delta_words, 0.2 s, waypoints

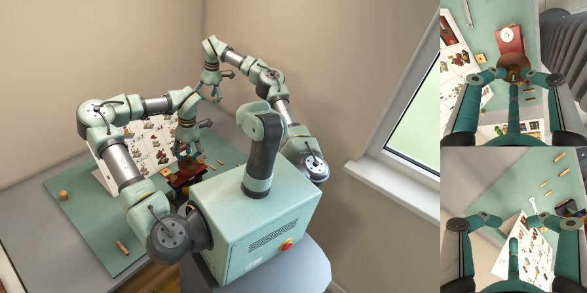R 1 705 1102, 0 100 0, -37 0 -93, 43, tips 0 -29 133, 26 15 133, -25 15 133. L -71 747 782, 1 100 0, 89 -1 -46, 28, tips 0 22 146, 19 -11 147, -19 -11 147. Base. Camera 986, 4 67 75, 100 -6 0

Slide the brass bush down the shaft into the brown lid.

R right 0 open 1t500500500i500500500m499500500 L down 1 away 1 close 9t500496500i496503500m505502500 B500500500
